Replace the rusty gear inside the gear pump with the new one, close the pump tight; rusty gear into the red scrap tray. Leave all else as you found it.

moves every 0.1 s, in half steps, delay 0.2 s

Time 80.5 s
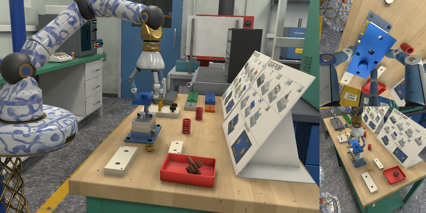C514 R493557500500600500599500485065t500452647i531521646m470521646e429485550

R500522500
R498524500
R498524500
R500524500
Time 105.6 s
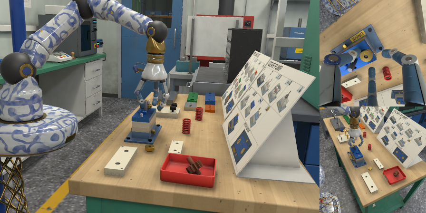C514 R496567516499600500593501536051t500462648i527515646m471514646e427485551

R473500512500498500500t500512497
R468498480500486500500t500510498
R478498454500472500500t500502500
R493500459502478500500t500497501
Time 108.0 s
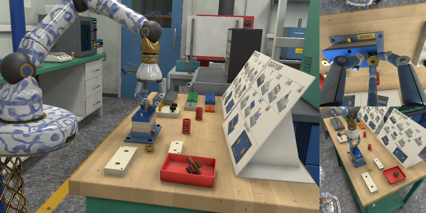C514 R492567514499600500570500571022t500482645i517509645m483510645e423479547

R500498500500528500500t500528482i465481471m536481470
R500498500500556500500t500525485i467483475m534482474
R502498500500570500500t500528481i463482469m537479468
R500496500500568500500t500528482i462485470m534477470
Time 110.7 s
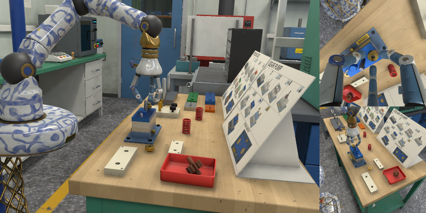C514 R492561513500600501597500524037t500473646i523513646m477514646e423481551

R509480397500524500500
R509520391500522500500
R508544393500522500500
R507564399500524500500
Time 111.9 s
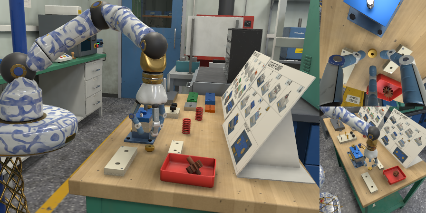C514 R496578465499600501598501479038t500473646i523513646m477514646e449494527

hold
R500512500
R500526500
R500532500
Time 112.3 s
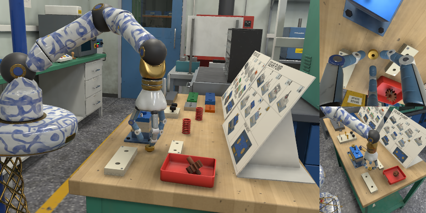C514 R496580464500600501597500477038t500473646i523513646m477514646e450495526

R500528500
R500518500
hold
hold
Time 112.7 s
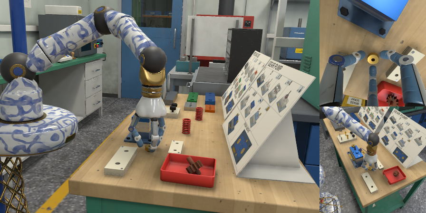C514 R496586464500600501597500477038t500473646i523513646m477514646e452498526

Rt500502500i498499500m502498500
Rt500507500i493496500m507496500
Rt500501500i499499500m501499500
Rt500504499i494497498m506497498
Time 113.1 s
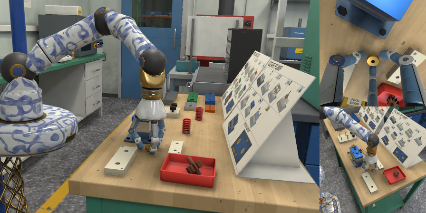C514 R496587464500600501597500477035t500474646i522513646m478513647e452498526

Rt500503500i497498500m503498500
hold
Rt500503501i502501501m498501501
Rt500501499i497499498m503498498
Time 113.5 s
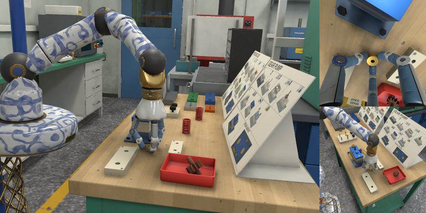C514 R496587464500600501597500477026t500479646i518510646m482510647e452498526

Rt500504498i492496496m508496496
Rt500507496i488493494m512493494
Ri490494495m511494495
Ri490495496
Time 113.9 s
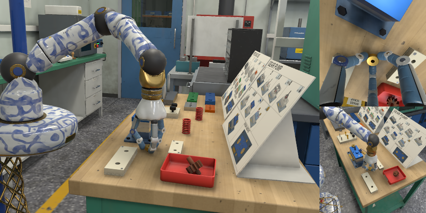C514 R496587464500600501597500477024t500480646i517510646m482510646e452498526

hold
hold
R499470504
R498440510
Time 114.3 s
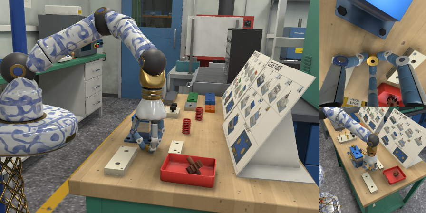C514 R496587464500600501597500477023t500481645i517509646m483510646e452498526

R491420531
R482414553
R475416574e441456560
R472428586500500502500
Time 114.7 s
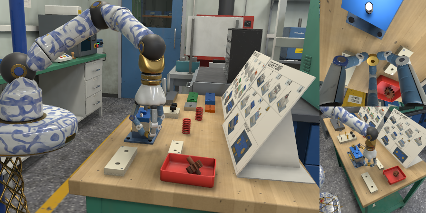C514 R495575468500600500597500477023t500481645i517509646m483510646e448493529

R472452584
R476474568t500506498i489496495m509495496
R485490540
hold
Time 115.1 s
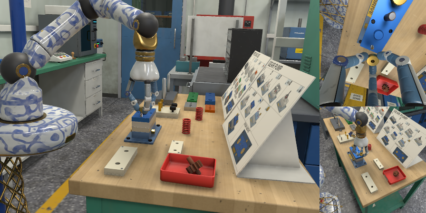C514 R489562485501600500597499477023t500481645i517509646m483510646e435485541

R500500502
hold
R500500500
R500510500
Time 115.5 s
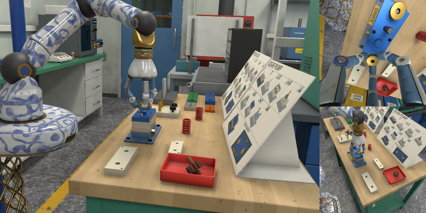C514 R488561488500600500597500477023t500480646i517509646m483510646e432484544

R500520498
R500522500
R500518498500504500500
R500510500498526500500
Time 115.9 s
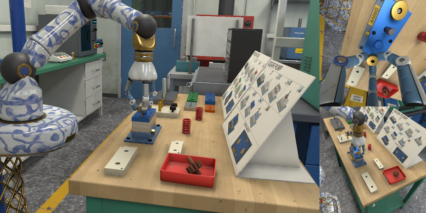C514 R488564488500600500597500477023t500480646i517509646m483510646e433484544

R500504500498548500500
R500500500500560500500
R500500500500558500500t500504498i492497497m507495497
R500500500500538500500t500501499i497499499m502498499
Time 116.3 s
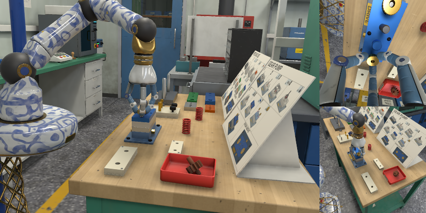C514 R488566488500600500590500456023t500481646i517509646m483510646e434487546

Rt500499500i501500500m499500500
Rt500499500i501501500m499501500
Rt500498500i501501500m499501500
Rt500497500i502502500m498501500
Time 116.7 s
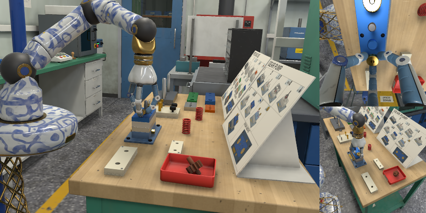C514 R488566488500600500578500437026t500479646i518510646m482511646e435489548

Rt500494500i505503500m495503500
Rt500491500i508505500m492504500
Rt500493500
Rt500496500
Rt500498501i502502501
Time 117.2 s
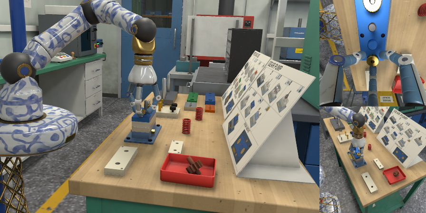C514 R488566488500600500578500437037t500473646i523513646m477514646e435489548

Rm499501500
hold
hold
R480498508
R463498510
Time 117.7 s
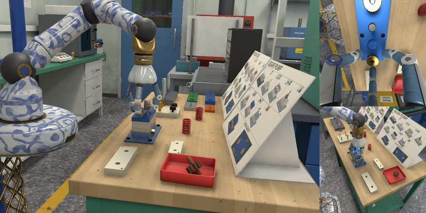C514 R488566488500600500578500437047t500468647i527516647m473516646e435489548

R468496488
R484498463e512500484
R485500449i497499499
R485500449i491499498
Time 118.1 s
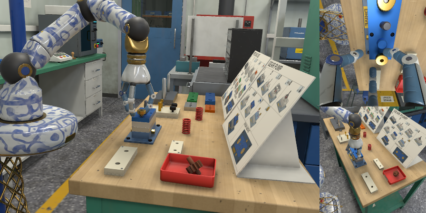C514 R483565487501600501578500437051t500468647i533516648m473516646e432487549

R525500461i484496497
R570500479i480493496
R567502513i491498498
R532502538i499501500
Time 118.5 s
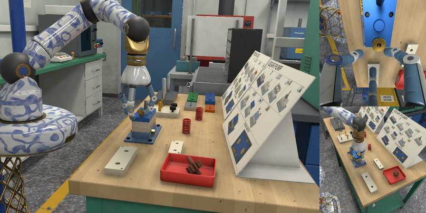C514 R486565479500600501578500437049t500468647i530516646m473516646e437488543

R518498554i503501501
R525500561
R481502539t500508498
R425500514t500504499e453478534
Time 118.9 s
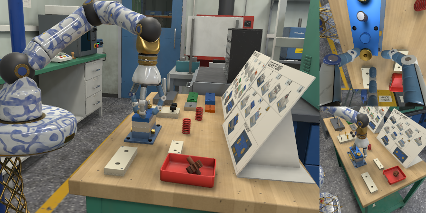C514 R493565486500600500578500438050t500462648i526516646m473516646e439491544

R431498488
R468500462
R483500449t500499500
R483500449i492500499
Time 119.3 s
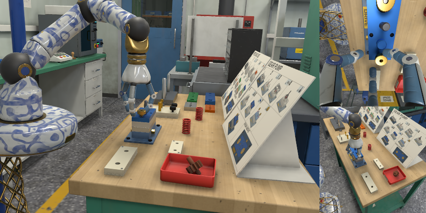C514 R483566488501600500578500437050t500469646i532516647m473516646e432488549

R523502462i485496498
R570502481i482493497
R567500513i493497499
R532500538i500501500
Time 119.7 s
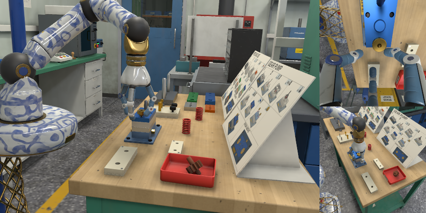C514 R486566479500600501578500437049t500468646i529516647m473516646e436487543

R520498554
R525500559t500503500
R479502536t500508499
R423500513e453478534
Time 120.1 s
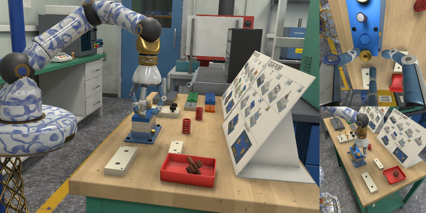C514 R493566486500600500578500438051t500462647i526516646m473516646e439490543

R431498488
R468500462t500499500
R481500448t500499500i499499500
R483500449i492500499
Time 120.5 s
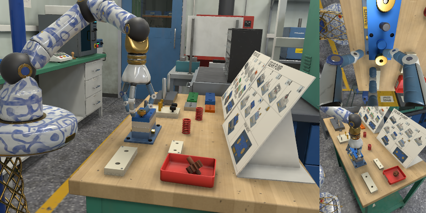C514 R483566488501600501578500437050t500469647i532516647m473516646e432488549

R525500463i484496498
R572502482i481492497
R567502513i492497499
R532500538i499500500
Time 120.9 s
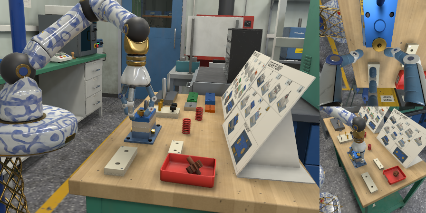C514 R486566479500600501578500437049t500468647i529516647m473516646e436487543

R520498554i503501501
R525500559
R479502536t500508498
R423500513t500505499e453478536
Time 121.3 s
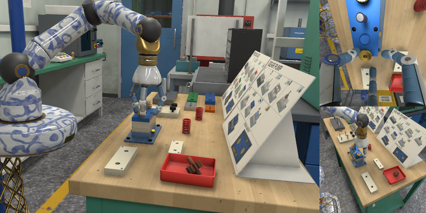C514 R493566486500600500578500438051t500462648i526516646m473516646e439490543

R428498490e470480516
R467500464t500500501
R483502447t500499500
R483500449i492500499
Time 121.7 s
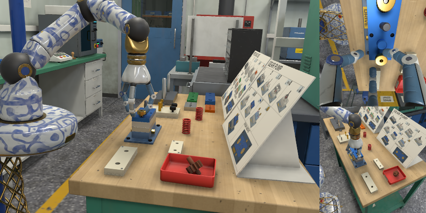C514 R483566488501600501578500437050t500470646i533516648m473516646e432487549

R524500460t500499500i484496498
R570500481i481493496
R569502514i492497498
R534500539i500501500
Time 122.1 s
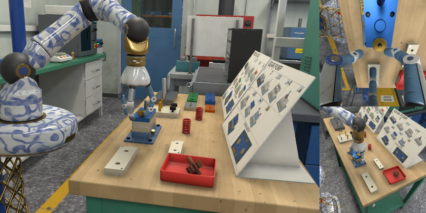C514 R486566479500600501578500437049t500468647i530516647m473516646e436487543

R518498554
R523500559t500503499i503501501
R479502538t500508498
R425500514t500505499e453478534
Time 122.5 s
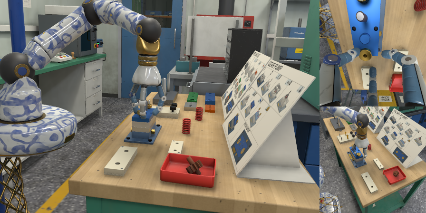C514 R493566486500600500578500438051t500462648i526516646m473516646e439490543

R431498488
R467500464t500499500
R481502448
R483500449i492500499
